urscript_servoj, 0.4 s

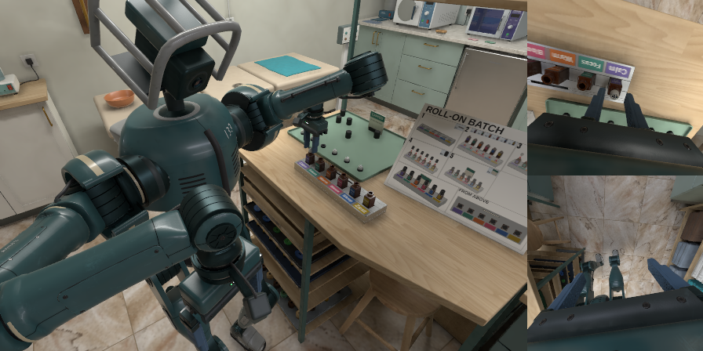R joints 113 53 -91 120 -70 98 -112, 366 -199 232, 0 0 -100, 0 -100 0, 110. L joints 118 16 96 138 80 61 102, 89 482 101, 0 -1 -100, -95 32 0, 35. Torso joints 440. Base. Camera 580 -348 685, -53 60 -60, 77 64 -4
servoj([1.9667, 0.9324, -1.5928, 2.0896, -1.2170, 1.7081, -1.9623]) # right
rq_move(0) # right
servoj([2.0564, 0.2780, 1.6730, 2.4049, 1.4013, 1.0712, 1.7748]) # left
rq_move(175) # left
set_torso([0.440])
set_base([0.000, 0.000, 0.0000])

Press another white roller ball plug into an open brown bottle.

servoj([1.9669, 0.9308, -1.5927, 2.0892, -1.2166, 1.7083, -1.9611]) # right
servoj([2.0709, 0.2560, 1.5603, 2.3214, 1.2718, 1.1619, 1.8718]) # left
